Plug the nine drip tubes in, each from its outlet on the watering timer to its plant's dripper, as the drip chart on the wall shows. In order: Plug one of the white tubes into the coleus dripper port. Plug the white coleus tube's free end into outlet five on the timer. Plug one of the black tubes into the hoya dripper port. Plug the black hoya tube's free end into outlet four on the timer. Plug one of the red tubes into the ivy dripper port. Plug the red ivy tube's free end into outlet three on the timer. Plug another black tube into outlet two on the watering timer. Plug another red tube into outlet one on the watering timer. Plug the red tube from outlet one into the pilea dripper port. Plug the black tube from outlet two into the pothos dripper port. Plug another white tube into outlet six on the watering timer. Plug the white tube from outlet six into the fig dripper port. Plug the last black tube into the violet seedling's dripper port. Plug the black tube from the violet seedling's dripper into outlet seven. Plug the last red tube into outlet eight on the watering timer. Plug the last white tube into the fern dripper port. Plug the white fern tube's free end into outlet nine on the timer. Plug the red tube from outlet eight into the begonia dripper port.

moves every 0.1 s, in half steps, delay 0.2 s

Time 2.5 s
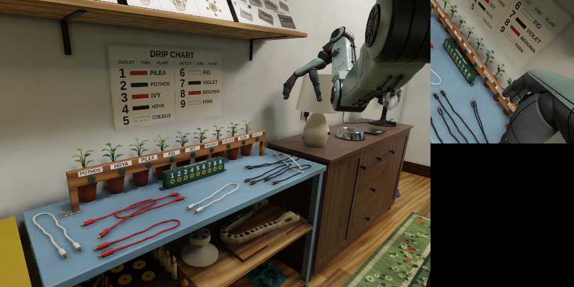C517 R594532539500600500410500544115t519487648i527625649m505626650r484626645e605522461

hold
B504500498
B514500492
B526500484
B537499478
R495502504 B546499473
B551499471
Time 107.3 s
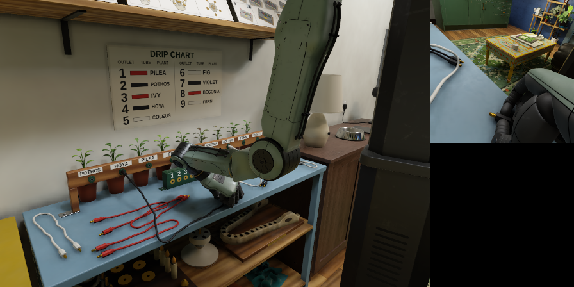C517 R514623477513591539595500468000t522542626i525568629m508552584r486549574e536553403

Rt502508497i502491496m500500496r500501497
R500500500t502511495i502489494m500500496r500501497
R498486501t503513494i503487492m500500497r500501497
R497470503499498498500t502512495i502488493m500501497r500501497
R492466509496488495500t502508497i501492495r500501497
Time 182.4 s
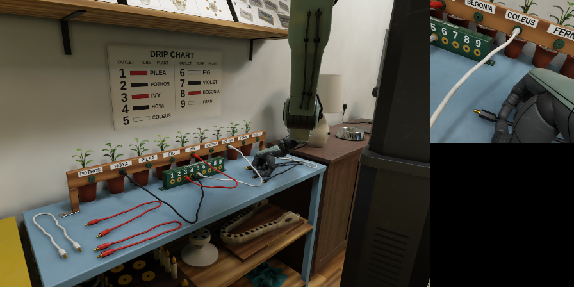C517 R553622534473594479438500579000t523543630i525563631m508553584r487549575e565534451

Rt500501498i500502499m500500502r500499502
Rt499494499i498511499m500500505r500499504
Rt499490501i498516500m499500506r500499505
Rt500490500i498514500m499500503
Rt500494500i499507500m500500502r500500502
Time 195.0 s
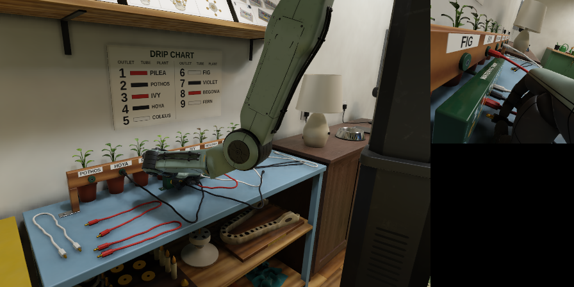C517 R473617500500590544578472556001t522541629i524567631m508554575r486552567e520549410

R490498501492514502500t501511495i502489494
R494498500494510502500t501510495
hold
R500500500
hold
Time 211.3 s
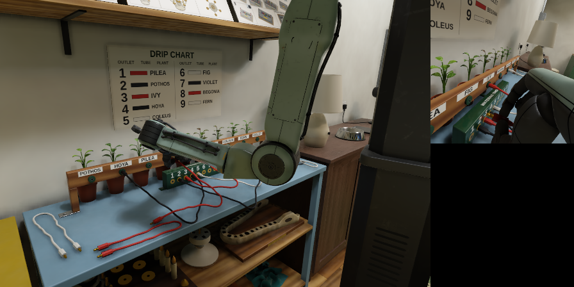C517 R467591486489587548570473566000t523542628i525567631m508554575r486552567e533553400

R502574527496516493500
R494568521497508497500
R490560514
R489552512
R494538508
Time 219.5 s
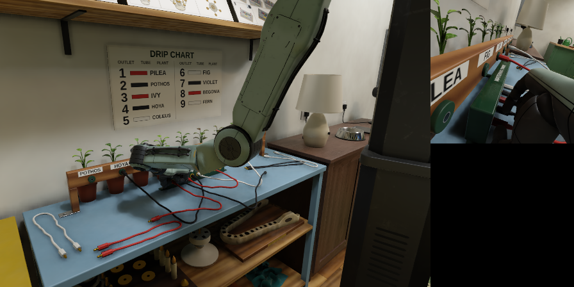C517 R462611497494589545579477557014t522533629i523579630m508553582r486550574e518549409

R503426470494482502500i500499500m499500504r500499503
R500428462494478502500
R500434456492474501500
R498448448490470501500
R499462444490466501500
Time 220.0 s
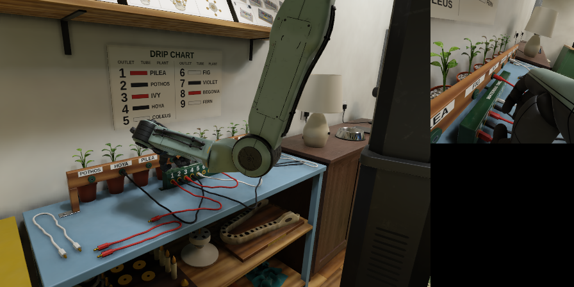C517 R462593490487591540571480568010t522536629i524577631m508553589r486548579e527552403

R500476441490464501500
R498486442487464500500
R496494442487466498500
R497500444489466497500
R497502444489464499500
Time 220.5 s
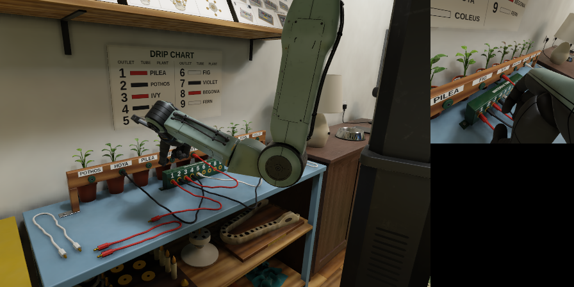C517 R461583472475594522543490590010t522536629i524577631m507553590r486549580e543554395

R498506442489464497500
R498510442489464497500
R497518444488466495500
R495530445488466495500
R493546446490466495500
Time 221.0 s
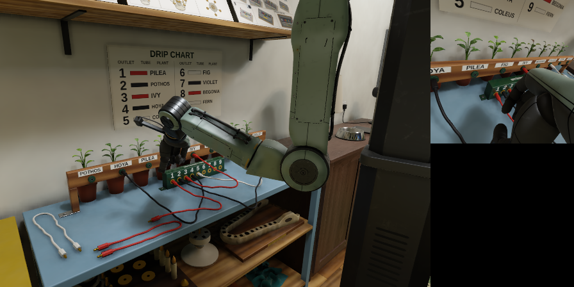C517 R460584457474596506513498599010t522536629i524577631m507553590r486549580e552554391

R494568449492468494500
R495580459492474496500
R494576475495486497500
R492556488498494501500
R495528497
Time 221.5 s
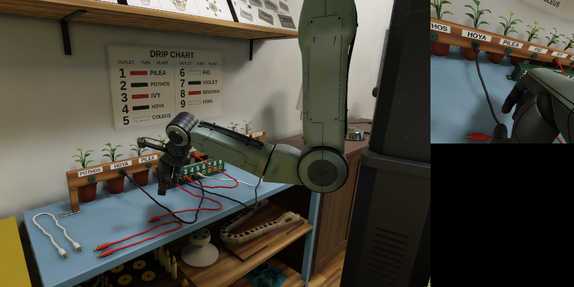C517 R459602441481598490482507598010t522536629i524577631m507553590r486549580e560553388

R500508500
hold
hold
R498504501501492497500t500499500
R496512501503482497500
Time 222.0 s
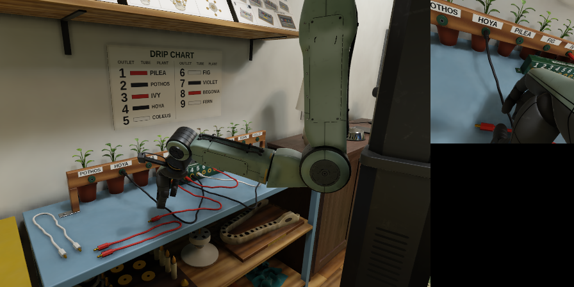C517 R458607440480597489480507598010t522536629i524577631m507553590r486549580e561553388

R496516501503476497500
R498516501505472496500
R498518501508470498500
R496520501508468498500
R496522501508468498500
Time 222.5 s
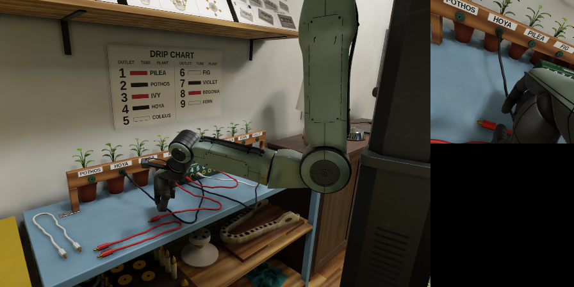C517 R458610441485598489464505593011t522535629i524577631m507553590r486549580e561553388

R496522499506470498500
R496526499506476498500
R496528499504482499500
R497526499502490499500
R497524499
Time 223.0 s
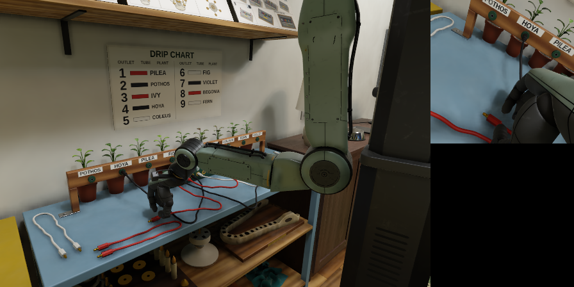C517 R457617441491599492439501579011t522535629i524577631m507553590r486549580e561553386

R497514499
hold
R500500500
hold
Rt500502500i500498500
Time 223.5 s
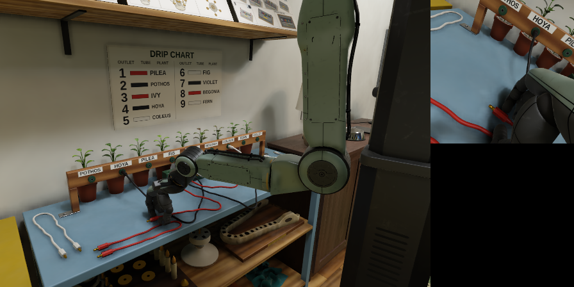C517 R456621440492599492435501576011t522535629i524577631m507553590r486549580e560553387

Rt500505500i500495500
hold
Ri501495500
Rt500502500i501495500
Ri501495500
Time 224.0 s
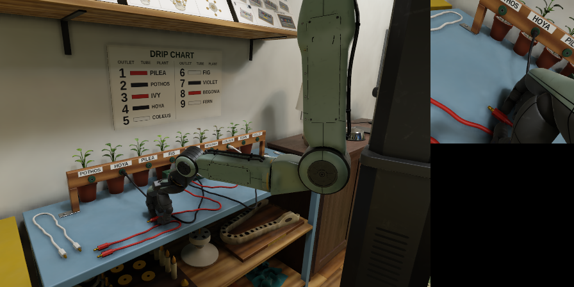C517 R456621440491599492435501576005t522539629i524573631m507553590r486549580e560553387

Rt500502500i500495500
Rt500501499i500497498
Rt501510495i502490494m501500497r500500497
Rt502517491i503484490m501500496r500500496
Rt502519491i503482490
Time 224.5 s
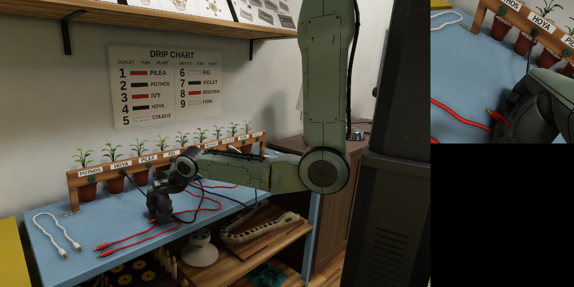C517 R456621440491599492435501576002t522539629i524569631m507553589r486549580e560553387

Rm500500496r500500497
Rt503518491m500500496r500500497
Ri501483490m500500496r500500497
Rm500500496r500501497
R500500500501498502500i502483489m500500496r500501497
